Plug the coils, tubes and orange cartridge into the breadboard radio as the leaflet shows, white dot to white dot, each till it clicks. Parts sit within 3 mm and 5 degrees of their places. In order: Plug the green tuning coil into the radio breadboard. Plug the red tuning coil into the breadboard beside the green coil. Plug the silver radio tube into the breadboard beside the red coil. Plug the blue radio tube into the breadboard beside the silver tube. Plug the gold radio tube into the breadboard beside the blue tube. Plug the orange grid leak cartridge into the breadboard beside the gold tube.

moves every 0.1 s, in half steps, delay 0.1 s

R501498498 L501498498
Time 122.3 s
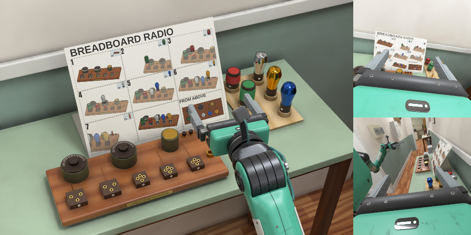C543 R646686567416507447447510585110e740753559 L526686461472507596596499528110e574741344

R501494498 L501494498
R503484500e500484500 L501482498e500484500
R503468500e501468498 L503466500e500466500
R504454498e500456500 L504452498e498454499
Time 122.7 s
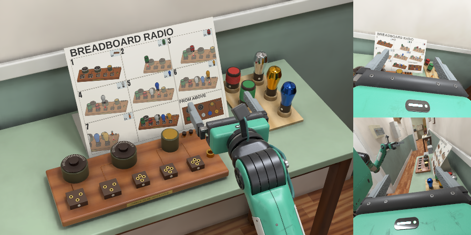C543 R646684567416507447447510585110e740751559 L525684461472507596596498528110e574740344

R503444497e497450507 L504444498e492450501
R501444498e497450507 L501446498e492452501
R501454498e499456502 L501454498e497454500
R503458500e500458500 L501456498e500456500
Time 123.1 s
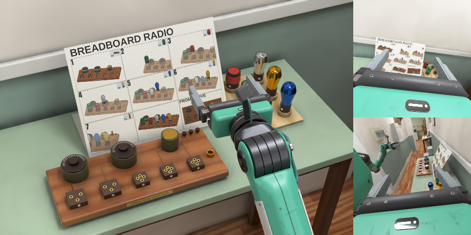C543 R646673567416507447448510585110e739741560 L526673461472507596596499528110e573730344

R504456498e500458500 L504454498e500456500
R503456500e500458500 L501456498e500456500
R501458498e498458499 L501458498e500458500
R501460498e500460497 L501460498e503458500
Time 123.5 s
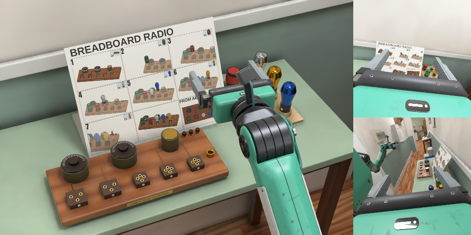C543 R647664567416507447448510585110e739732560 L526664461472507596596499528110e573721344

R501470498e501466493 L504470498e508464499
R503484497e502482494 L504484498e508480499
hold
R503498500
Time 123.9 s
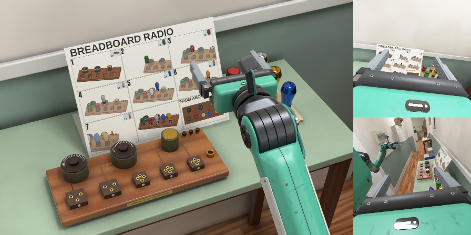C543 R646659567416507447448510585110e740726559 L526660460472507596596499528110e575714344

hold
hold
L496502517497500500460
L488508540496498499460
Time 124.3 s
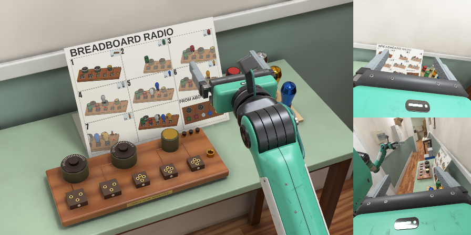C543 R646659567416507447447510585110e740726559 L526660461472507596596499528109e575714344

L479514568491496498468
L473520587490494497500
L470524597487494497500
L473526599485494496500e395408541
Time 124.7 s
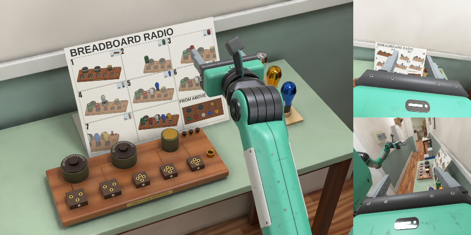C543 R646659567416507447448510585110e740726559 L520664476470514594595499531066e561705346

L480524592485494496500e402396541
L487524582488494496500e414382539
L493522569488494496500
L496516546490496497500
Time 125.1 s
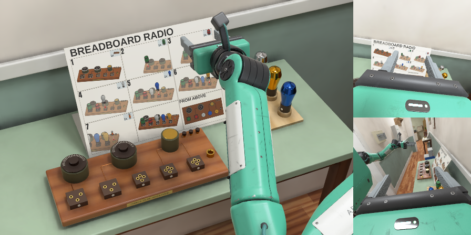C543 R646659567416507447448510585110e740726559 L516670495467524591594499535066e541684355

L497510529493496499500e469454532
L500510523494496498500e478504534
L500510526494498498500e481540546
L501512527494498498500e485564550
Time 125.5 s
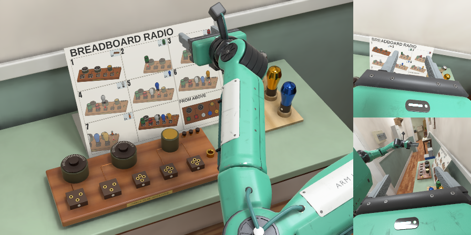C543 R647659567416507447448510585110e740726559 L515672502464530589593499538066e533673361

L503514528493498497500
L504520542489496494500
L508534569484492492500
L518548589478490490500e477582652
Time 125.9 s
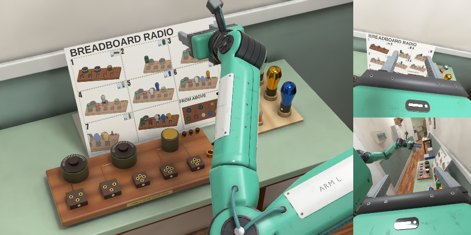C543 R646659567416507447448510585110e740726559 L515677510463537585592499540066e530685373

L525554595473490489500e480552654
L533556589472488487500e489536646
L541558580470486486500
L549560573471486484500
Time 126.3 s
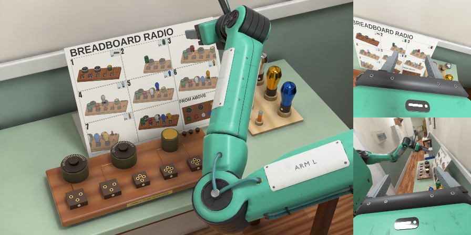C543 R646659567416507447448510585110e740725559 L520689530461556573588499547066e526698404

L553562569470486483500
L555564565471486482500
L560562562471486482500
L565564556472486480500
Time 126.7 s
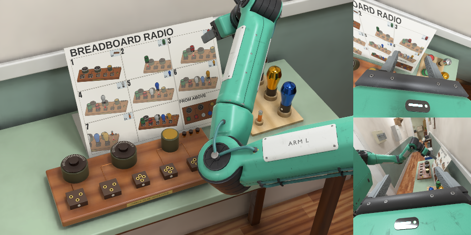C543 R647659567416507447448510585110e740725559 L530702545463574555583499556066e529703431

L568562553472486480500e524484597
L566562551472486477500e519470590
L566560551474486479500e525468590
L568562550475486477500e536478589
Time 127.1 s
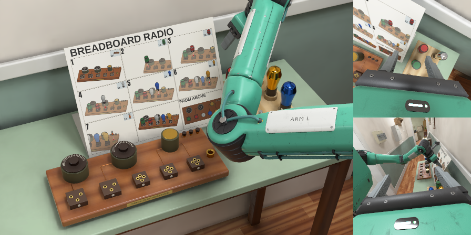C543 R647659567416507447448510585110e740726559 L544716557471589535576500565066e535701452

L568560550475486477500
L565558547476486475500
L561552545479488478500
L551540536484490482500
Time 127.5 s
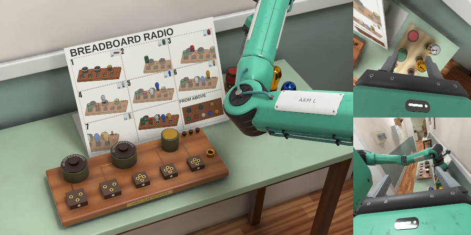C543 R647659567416507447448510585110e740726559 L558729568484598515569500572066e545699470

L535528523489494488500
L518516512495496493500
hold
hold
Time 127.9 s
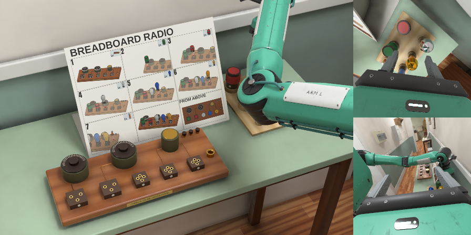C543 R647659567416506447447510585110e740726559 L565735573491599507566500575066e553699479

L500498497
hold
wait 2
L499496494
hold
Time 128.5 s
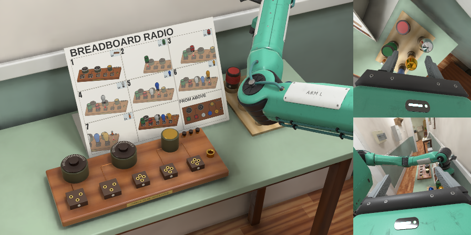C543 R647659567416506447448510585110e740726559 L565735573491599508566500575066e553699479

hold
hold
L498500493502506501500
L494500488506514505500
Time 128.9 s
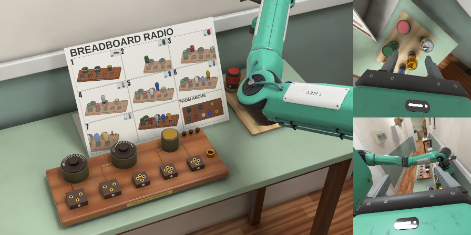C543 R647659567416506447447510585110e740726559 L565735573491599508566500575066e553699479

L490504481511522509500
L486506479513528513500
L486506479516532513500
L486506479517534511500
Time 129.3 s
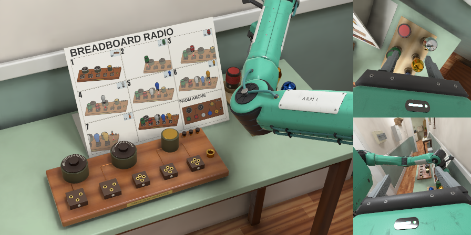C543 R647659567416506447447510585110e740726559 L563736569486597517578500562066e548701473

L488508477517534511500
L489506478518534510500
L489506478519534508500
L489508478519534508500
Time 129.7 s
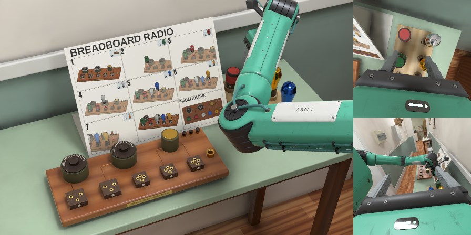C543 R647659567416506447447510585110e740726559 L560738565485593533591500541066e542703462

L489508478521534506500
L491508477520534504500
L491508477520534504500
L493508477520534504500
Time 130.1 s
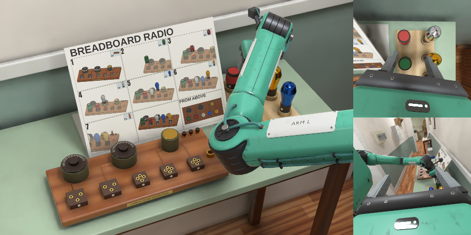C543 R647659567416506447447510585110e740726559 L558739561491587549598500518066e536706448

L495508478520534501500
L495510478521534499500
L495512478520532498500
L494512479517528498500
